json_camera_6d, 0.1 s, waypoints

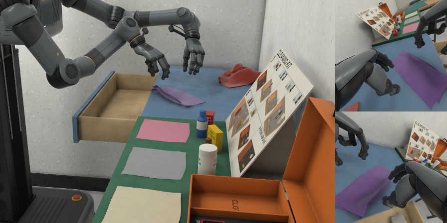R -36 -149 1614, 19 88 44, 73 17 -66, 51, tips 17 13 123, 27 80 125, 6 80 125, -13 41 66. L 90 -176 1697, -20 96 18, -41 -25 88, 51, tips 17 -13 124, 27 -81 125, 6 -81 124, -13 -41 67. Base. Camera 1336, 3 -93 -36
{"right": {"position": [-0.036, -0.149, 1.614], "rotation": [0.658, -0.445, 0.608, 0.728, 0.171, -0.664], "gripper": 0.051, "thumb": [0.017, 0.013, 0.123], "index": [0.027, 0.080, 0.125], "middle": [0.006, 0.080, 0.125], "ring": [-0.013, 0.041, 0.066]}, "left": {"position": [0.090, -0.176, 1.697], "rotation": [-0.892, -0.101, -0.441, -0.407, -0.245, 0.880], "gripper": 0.051, "thumb": [0.017, -0.013, 0.124], "index": [0.027, -0.081, 0.125], "middle": [0.006, -0.081, 0.124], "ring": [-0.013, -0.041, 0.067]}, "base": [0.000, 0.000, 0.000]}

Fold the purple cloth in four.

{"right": {"position": [-0.004, -0.098, 1.616], "rotation": [0.621, -0.492, 0.610, 0.765, 0.210, -0.609], "gripper": 0.052, "thumb": [0.017, 0.012, 0.123], "index": [0.027, 0.081, 0.124], "middle": [0.006, 0.081, 0.125], "ring": [-0.013, 0.041, 0.066]}, "left": {"position": [0.062, -0.112, 1.661], "rotation": [-0.891, -0.097, -0.443, -0.410, -0.246, 0.878], "gripper": 0.052, "thumb": [0.017, -0.013, 0.124], "index": [0.027, -0.081, 0.125], "middle": [0.006, -0.080, 0.124], "ring": [-0.013, -0.041, 0.067]}, "base": [0.000, 0.000, -0.001]}
